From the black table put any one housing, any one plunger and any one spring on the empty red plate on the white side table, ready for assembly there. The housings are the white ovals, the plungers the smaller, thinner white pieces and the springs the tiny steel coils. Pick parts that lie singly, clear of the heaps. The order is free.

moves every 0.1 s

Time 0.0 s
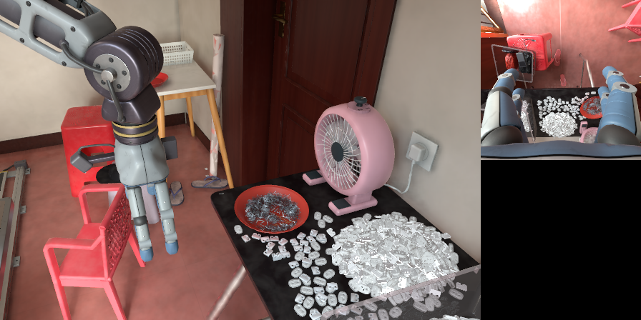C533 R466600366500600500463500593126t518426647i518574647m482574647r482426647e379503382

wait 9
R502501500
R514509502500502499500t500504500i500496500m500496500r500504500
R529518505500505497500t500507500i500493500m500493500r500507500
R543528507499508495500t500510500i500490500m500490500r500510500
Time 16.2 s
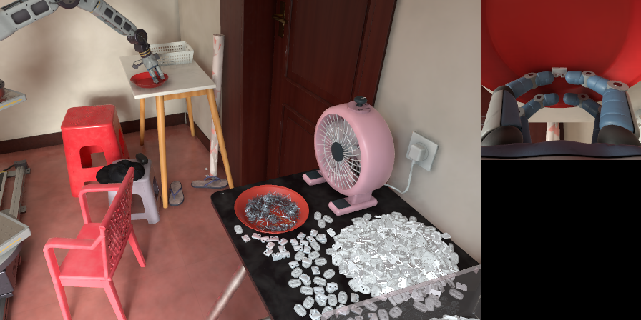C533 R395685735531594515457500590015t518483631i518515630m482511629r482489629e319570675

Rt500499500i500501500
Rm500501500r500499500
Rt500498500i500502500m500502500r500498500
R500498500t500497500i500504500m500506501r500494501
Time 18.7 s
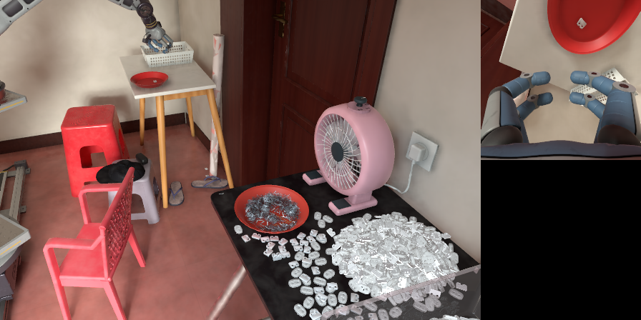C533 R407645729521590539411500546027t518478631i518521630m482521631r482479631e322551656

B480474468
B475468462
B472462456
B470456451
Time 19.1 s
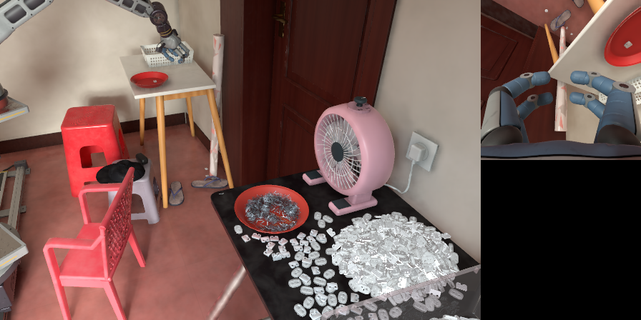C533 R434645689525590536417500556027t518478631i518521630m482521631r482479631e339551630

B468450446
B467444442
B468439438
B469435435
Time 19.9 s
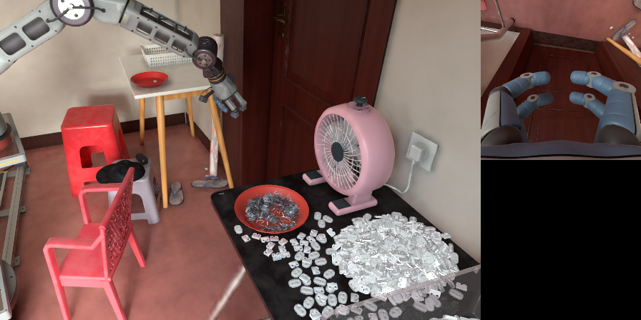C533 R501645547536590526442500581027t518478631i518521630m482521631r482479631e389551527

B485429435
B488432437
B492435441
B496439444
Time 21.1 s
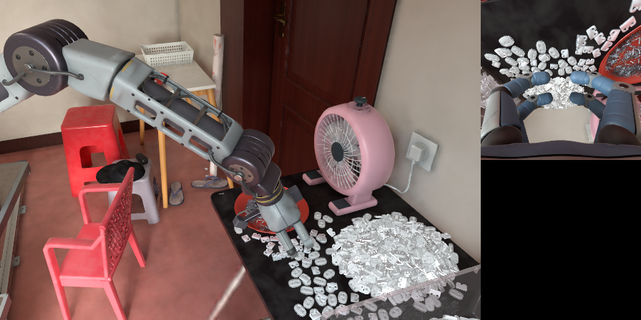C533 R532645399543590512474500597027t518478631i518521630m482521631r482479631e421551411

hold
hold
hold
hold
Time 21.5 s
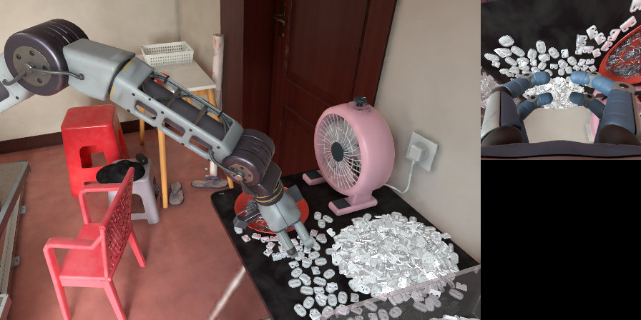C533 R532645400543590511474500597027t518478631i518521630m482521631r482479631e421551411

R504506490500499500500t500502500i500498500m500499500r500501500
R508514480500497500500t500503499i500497499m500497499r500503499
R509523476500496500500t500502500i500499500m500499500r500501500
R507526480500496500500
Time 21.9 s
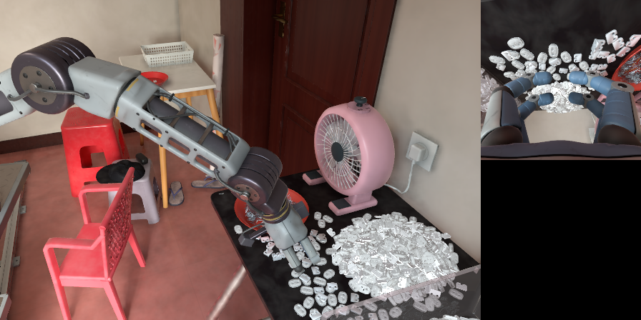C533 R535651392542590513470500595023t518481630i518519630m482519630r482481630e424557407

R504527487
R502524495500499500500
R501514500
R500506500
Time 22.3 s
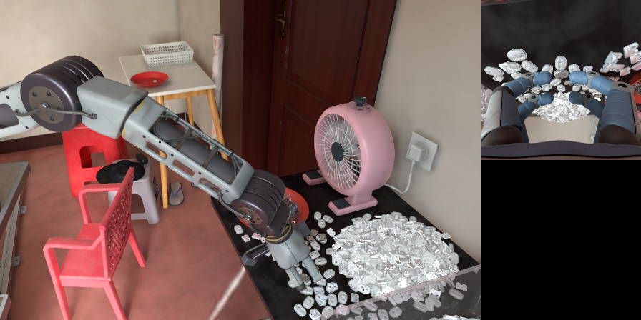C533 R536659390542590514468500595023t518481631i518520630m482520630r482480630e426564404

R500501500500500500500
hold
hold
R500505500500499500500
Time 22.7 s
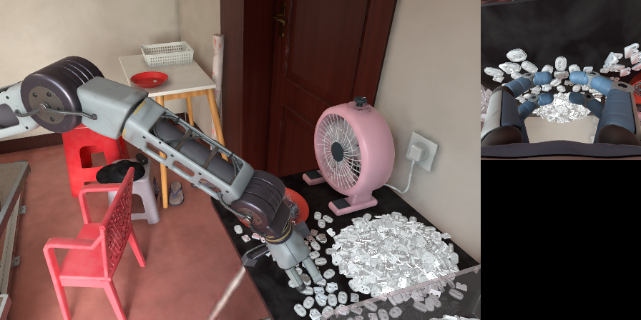C533 R536659390542590514468500595023t518481631i518520630m482520630r482480630e426565404

R500510500
R500514500
R500513500
R500513500
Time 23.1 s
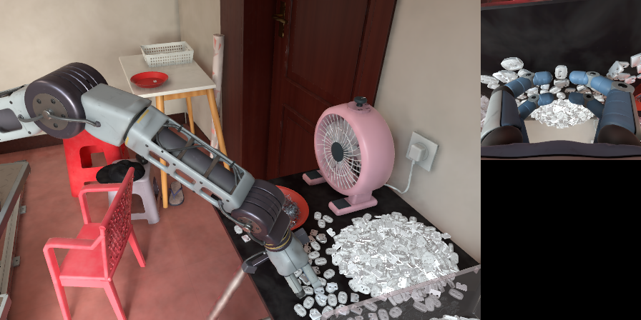C533 R536665390541590514468500595023t518481631i518520630m482520630r482480630e427567404

R500510500
R500505500
hold
Rt500499500
Ri500500501
Rt500500501i500499500m500498500r500502500
Rt500504501i500496501m500495500r500505500
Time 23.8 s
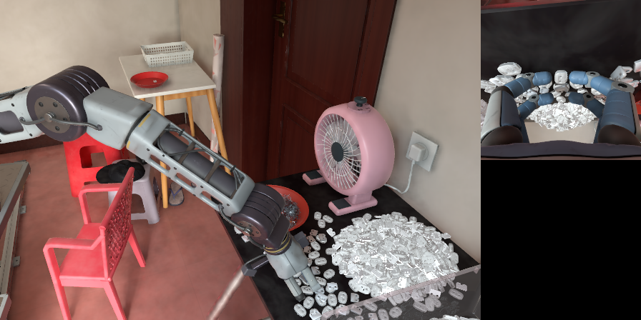C533 R536666390541590514468500595023t518481630i518519630m482519631r482481630e428569404

R500500500
Rt500504500i500496500m500495500r500505500
Rt500503500i500495500m500495500r500505500
Rt500498500i500499500m500498500r500502500
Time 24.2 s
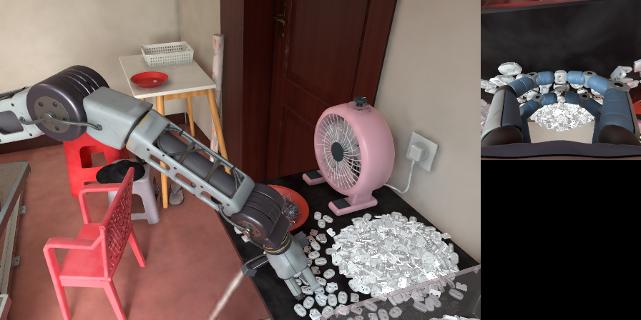C533 R536666390541590514468500595015t518485631i518516630m482514631r482486631e428569404

Rt500500499i500497499m500498499r500502499
Rt500502498i500494497m500496497r500504497
R500500500t500505497i500493496m500494496r500506496
R500496500t500504498i500495497m500496497r500504497
R500492500t500504499i500496499m500499500r500501500
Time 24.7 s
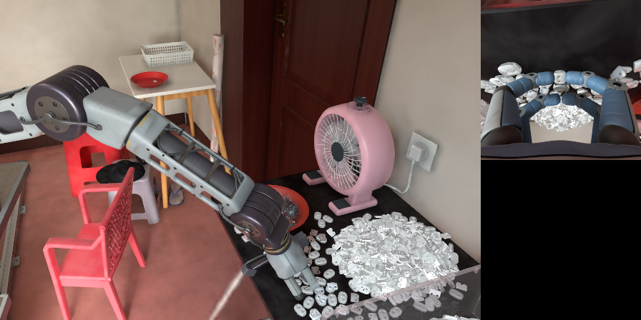C533 R536666390541590514468500595013t518484630i518514629m482509628r482491628e428568404

R500490500t500503500i500498500m500501502r500499502
R500489500
R500485500t500503499i500496499m500500501r500500501
R500479500
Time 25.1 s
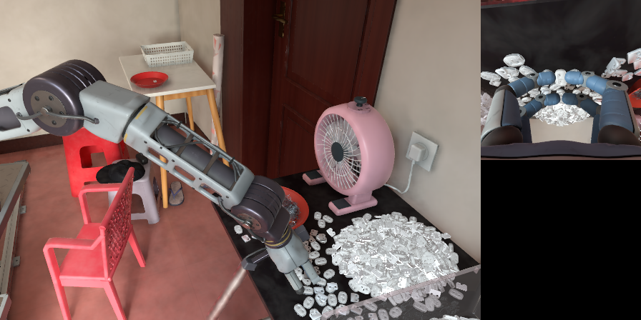C533 R536661390541590514468500595012t518486630i518514630m482509629r482491629e427566404

R500472500
R500469500
R500469500
R500473500
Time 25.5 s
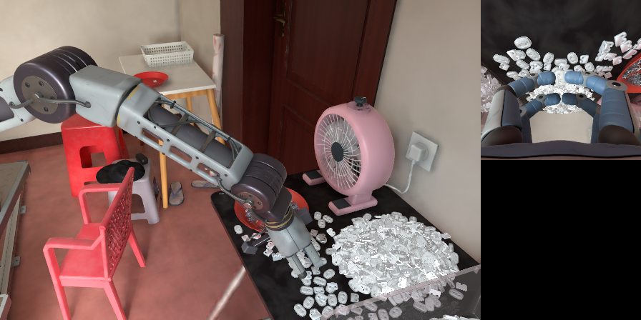C533 R536649390542590514468500595012t518486630i518513630m482508629r482492629e424560405

R500483500
hold
hold
hold
hold
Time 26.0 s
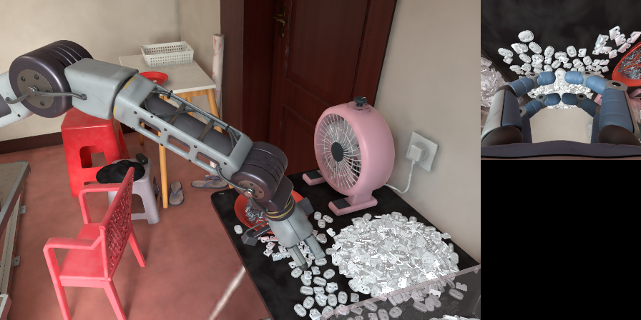C533 R536645390541590514468500595012t518486630i518513630m482508629r482492629e423558405

hold
R500501501
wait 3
B500501501
B499504505
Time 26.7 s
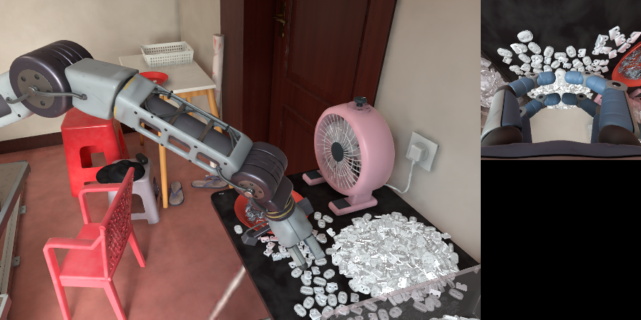C533 R536645391541590514468500595012t518486630i518513630m482508629r482492629e424558405

B498511512
B497520522
B496528532
B495536541
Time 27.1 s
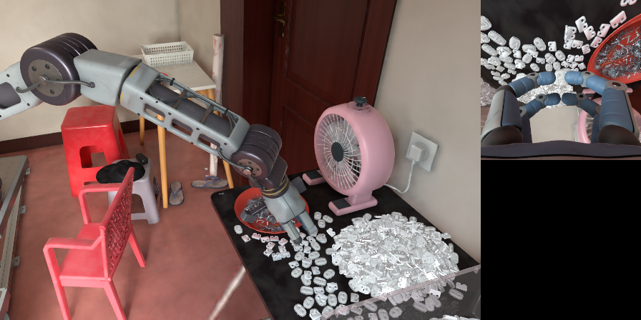C533 R534645413541590517462500593012t518486630i518513630m482508629r482492629e421558421

B495544549
B495552556
B497558562
B500564567
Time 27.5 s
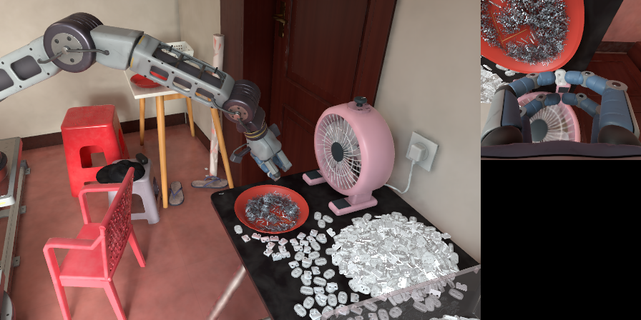C533 R525645475538590523449500586012t518486630i518513630m482508629r482492629e412558466

B503568572
R500499500 B507572575
B511573577
B515573577
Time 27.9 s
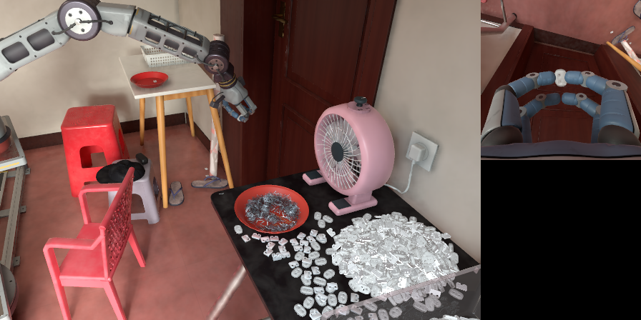C533 R501645560532590530432500573012t518486630i518513630m482508629r482492629e392558527

B518571577
B522568575
B525564572
B526559567
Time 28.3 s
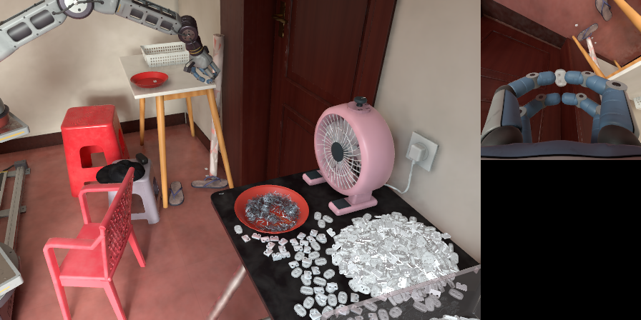C533 R465645642525590536418500557012t518486630i518513630m482508629r482492629e365558587

B526552562
B526545556
B524537549
B520530541
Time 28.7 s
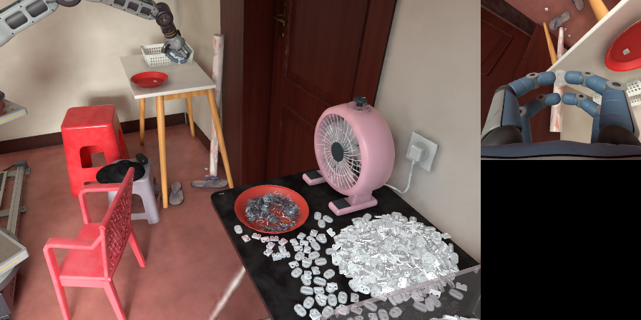C533 R433645694519590539410500544012t518486630i518513630m482508629r482492629e340558629

B516523532
B513516523
B508509514
hold
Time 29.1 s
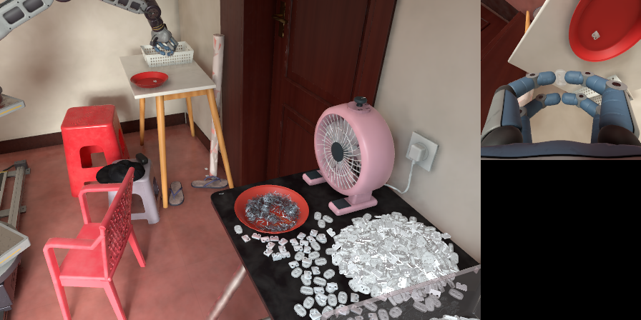C533 R412645723516590541407500536012t518486630i518513630m482508629r482492629e329558646

hold
hold
hold
hold
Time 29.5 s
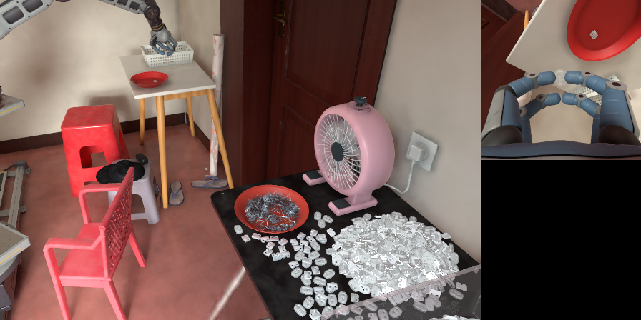C533 R412645723516590541407500536012t518486630i518513630m482508629r482492629e328558646

R488507506
R474514512
R461521518
R456524520
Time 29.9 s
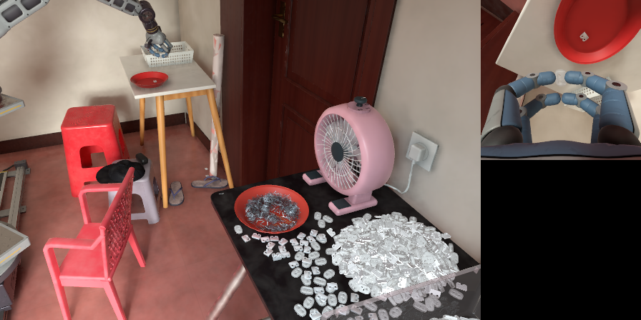C533 R403650727516590541407500536012t518486630i518513630m482508629r482492629e324555649

R452528522
R452529522
R459532519
R469535514
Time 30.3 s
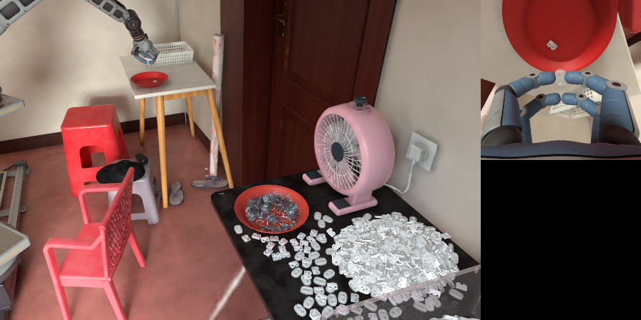C533 R386660735516590541407500536012t518486630i518513630m482508629r482492629e317553656

R483536508
R493532503
R499521500
hold
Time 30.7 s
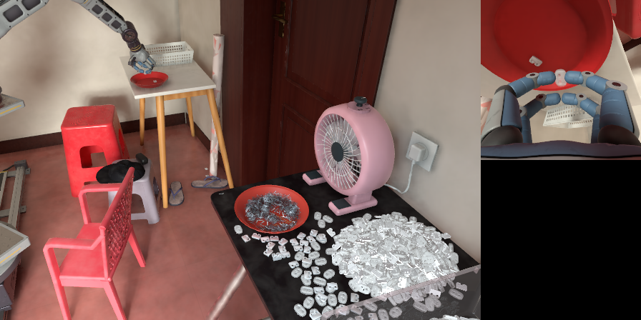C533 R380674738516590541407500536012t518486630i518513630m482508629r482492629e318559660

hold
hold
R500500500
hold
R501500499
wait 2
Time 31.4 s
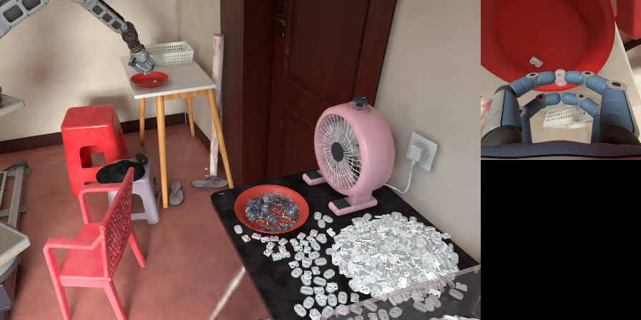C533 R380674738516590541407500536012t518486630i518513630m482508629r482492629e318559660

hold
R500508500
R499516499
R499522499
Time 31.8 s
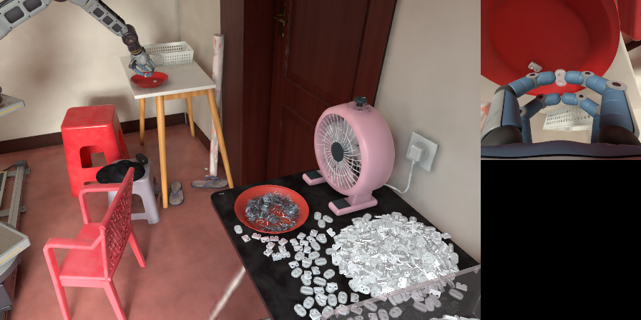C533 R380679737516590541407500536012t518486630i518513630m482508629r482492629e318561660

R499519499
R499517499
R499511499
R499507500
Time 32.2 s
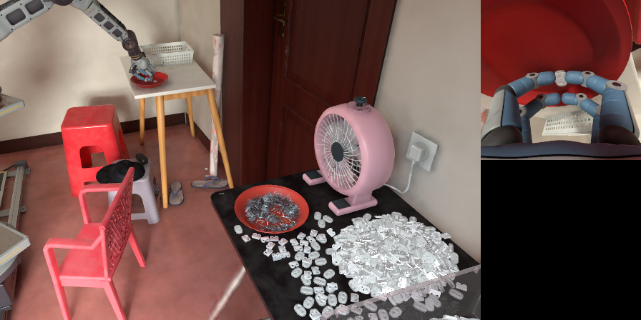C533 R379684737516590541407500536012t518486630i518514630m482508629r482492629e320564661

Ri500495498m500499500r500501500
R500502500m500498499r500502499
Rm500499500r500501500
Rt500503499i500496499m500499500r500501500
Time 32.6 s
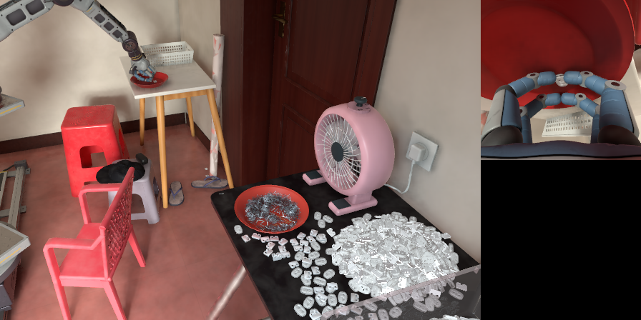C533 R379685737516590541407500536009t518486630i518512630m482508629r482493629e320565662

R500501500
R500502500
Rt500503499i500496499m500499500r500501500
Rt500500502i500502502m500504502r500496502
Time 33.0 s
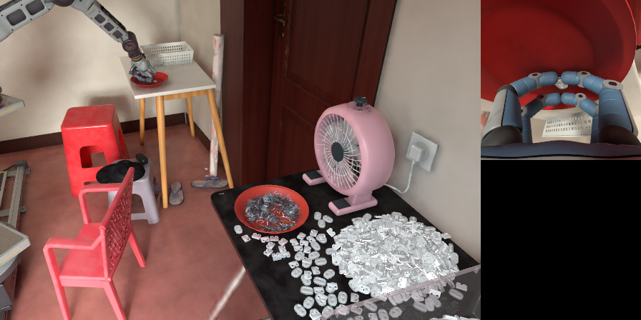C533 R379685737516590541407500536003t518490629i518508629m482507629r482493629e320565662

Rt500500502i500503502
hold
Rt500499501
Rt500497501i500503500m500502500r500498500
Rt500493501i500507500m500505500r500495500
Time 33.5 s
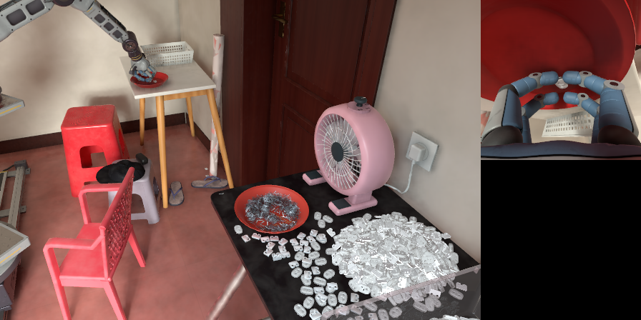C533 R379685737516590541407500536006t518489630i518511630m482512631r482488631e320565662

R500500500t500488502i500511500m500508500r500492500
Rt500486502i500510500m500509500r500491500
R500499500t500488502i500506501m500506500r500494500
Rt500491500i500502500
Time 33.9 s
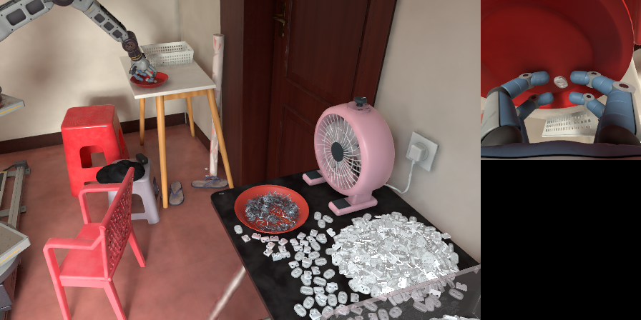C533 R379685737516590541407500536030t518475631i518521631m482520631r482480631e320565662

R500499500t500495500
R501495500t500498499
R501488500t500504500
R500475500500501500500t500506500
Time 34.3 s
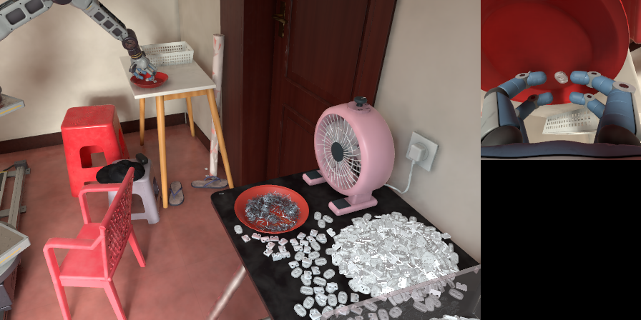C533 R380683737516590541407500536032t518473631i518521630m482521631r482479631e319564661

R501464501499503501500t500506500
R506450503498509502500
R512443505496515503500
R519441508495519503500
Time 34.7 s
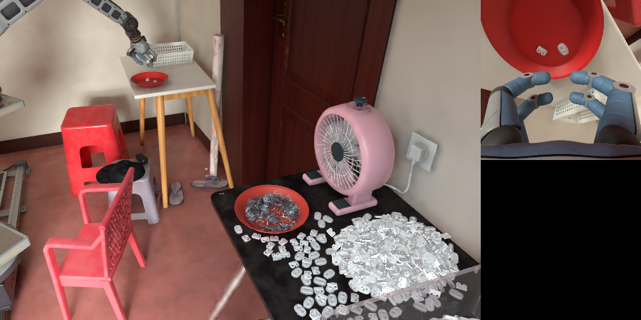C533 R382664738518591537411499546027t518479631i518521630m482521631r482479631e315554659

R525447510495520503500
R527456510496518502500
R523464508497513501500
R514480505498507501500
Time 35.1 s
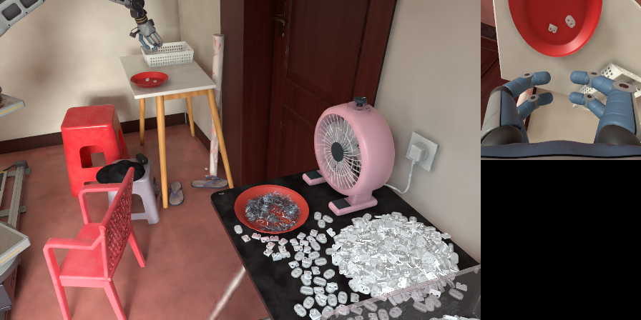C533 R393644741523594526426500567027t518479631i518521630m482521631r482479631e315556660

R505493502499503500500
hold
R499500500
B499499499
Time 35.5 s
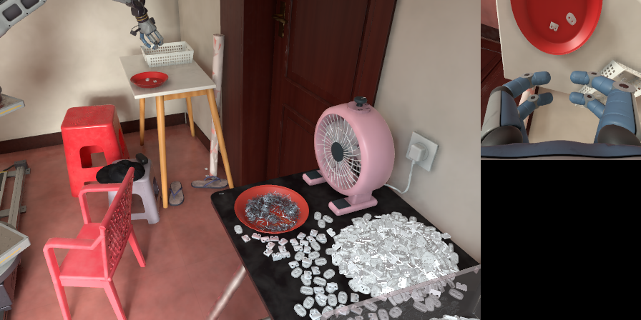C533 R393643742523594525427500568027t518479631i518521630m482521631r482479631e316557661

B497497496
B493492489
B488486480
B483479471
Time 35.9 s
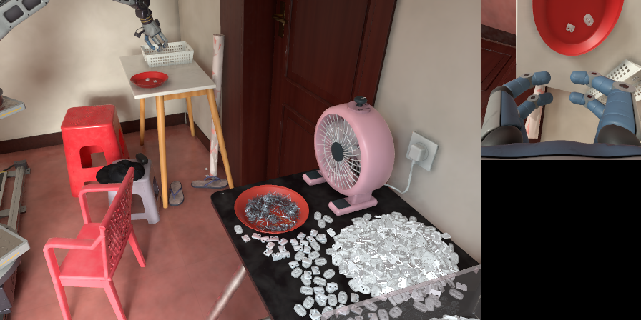C533 R403643730525594524430500571027t518479631i518521630m482521631r482479631e321557654

B479473464
B474467457
B471461450
B469454443
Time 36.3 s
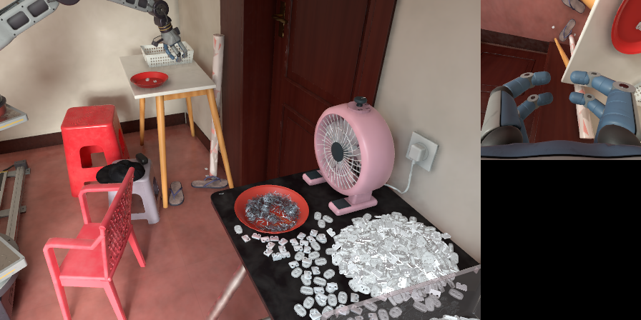C533 R430643694527594521438500578027t518479631i518521630m482521631r482479631e342557625

B468449438
B467443434
B468438431
B470433428
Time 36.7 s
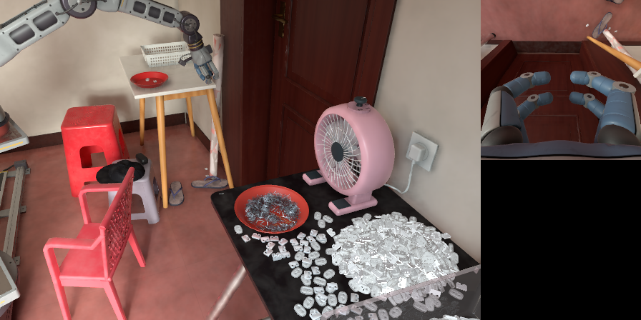C533 R476643618531594515455500590027t518479631i518521630m482521631r482479631e371557576

B473430426
B476428426
B479428427
B484429428
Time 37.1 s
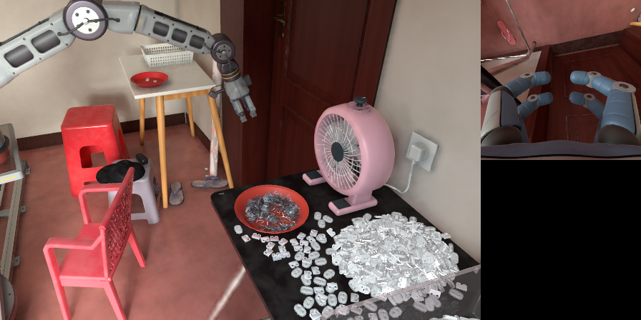C533 R508643545533594509473500596027t518479631i518521630m482521631r482479631e400557516

B489431430
B493435434
B496439438
B499445443
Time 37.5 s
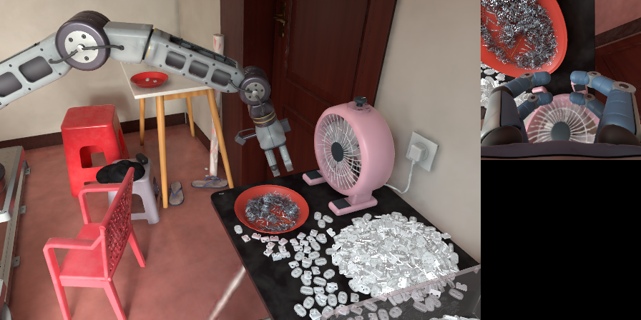C533 R532643459534594502493500600027t518479631i518521630m482521631r482479631e419557459

B501451449
B503459457
B504466464
B503474471
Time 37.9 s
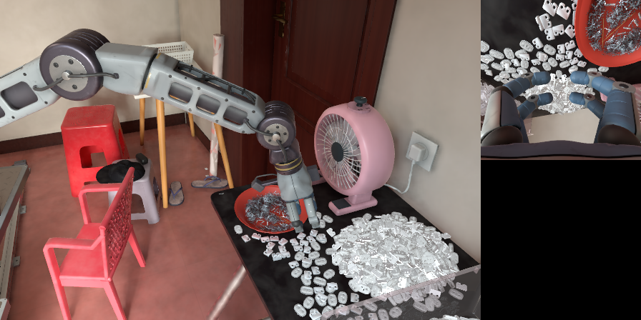C533 R541643410534594498505500600027t518479631i518521630m482521631r482479631e428557421

B502482479
B502490488
hold
hold
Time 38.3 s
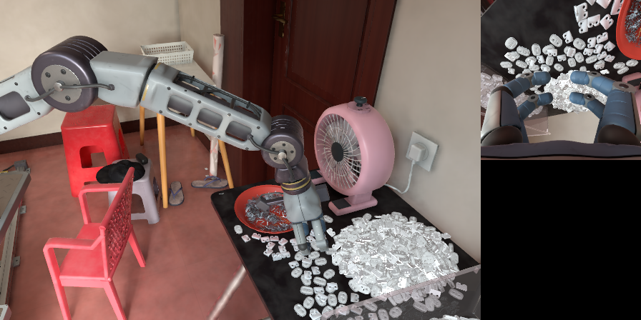C533 R542643398534594497509500600027t518479631i518521630m482521631r482479631e430557409

hold
hold
hold
R503508493
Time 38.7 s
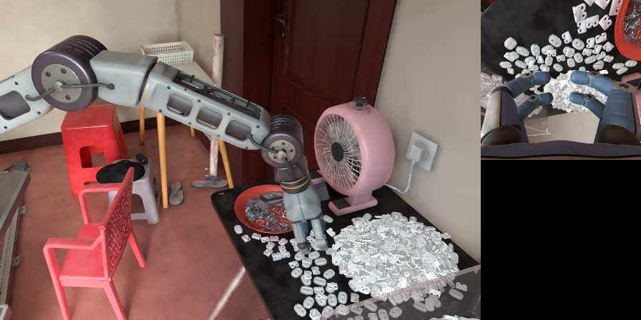C533 R542643398534594497509500600027t518479631i518521630m482521631r482479631e430557409

R507516487
R507525486500499500500
R506526490
R503526494
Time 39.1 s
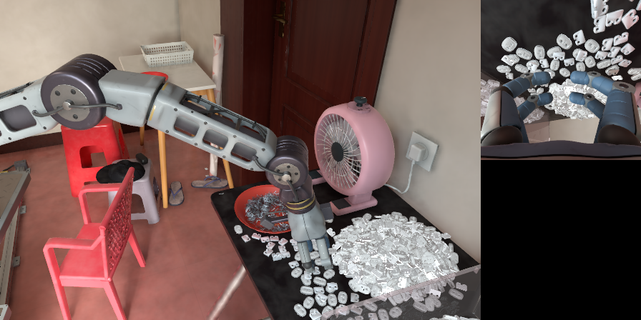C533 R545653393534594497508500600027t518479631i518521630m482521631r482479631e433564406

R501522497
R500512500
R500505500
hold
hold
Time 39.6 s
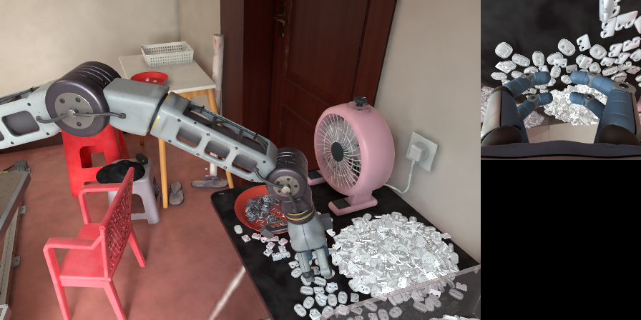C533 R545658393534594497508500600027t518479631i518521630m482521631r482479631e435567406

hold
hold
R500500501
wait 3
R500507500500502500500
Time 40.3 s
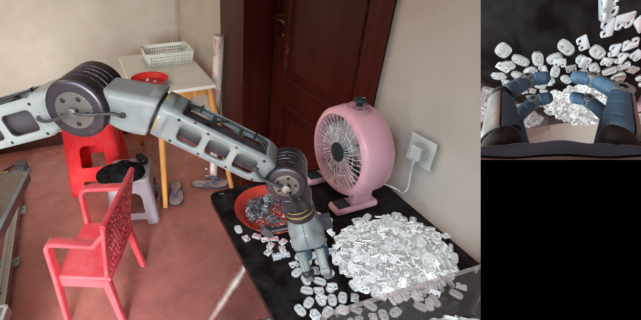C533 R545658393534594497508500600027t518479631i518521630m482521631r482479631e435567406

R500515500500503500500
R500519500500503500500
R500515500
R500509500
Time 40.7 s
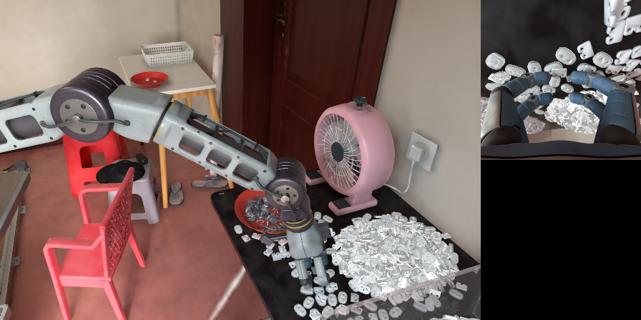C533 R545664393534594496511500599027t518479631i518521630m482521631r482479631e436570406

hold
hold
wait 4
Rt500503500i500497500m500496500r500504500
Rt500504500i500495500m500495500r500505500
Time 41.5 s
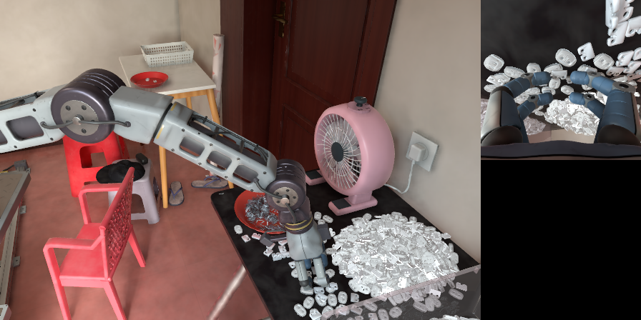C533 R545665393534594496511500599026t518479631i518521630m482520631r482480631e436571406

Rt500504500m500495500r500505500
Rt500504500i500495500m500495500r500505500
Rt500503500i500495500m500496500r500504500
Rt500503500
